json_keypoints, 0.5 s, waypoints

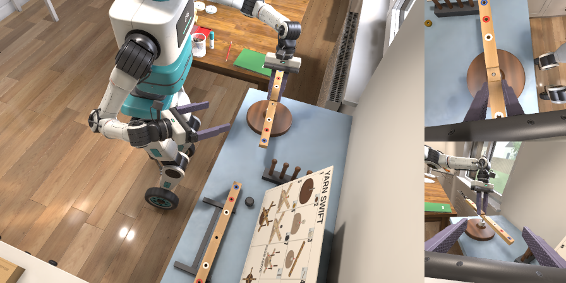R 309 -264 1049, 75 64 -19, 66 -72 19, 128. L 498 -20 935, -1 -35 -94, -100 5 0, 30. Base. Camera 437 -902 1810, -12 57 -81, 98 22 1
{"right": {"points": [219.4, -340.9, 1071.6, 260.0, -210.8, 1035.2, 358.3, -318.0, 1062.8]}, "left": {"points": [499.5, 22.9, 1047.3, 472.9, -18.3, 935.0, 522.5, -20.8, 935.2]}, "base": [0.0, 0.0, 0.000]}

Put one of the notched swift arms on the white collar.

{"right": {"points": [219.3, -340.8, 1071.5, 259.9, -210.8, 1035.2, 358.2, -317.9, 1062.8]}, "left": {"points": [498.8, 23.4, 1041.3, 486.5, -18.3, 928.9, 507.7, -19.4, 929.0]}, "base": [-0.1, 0.0, 0.000]}
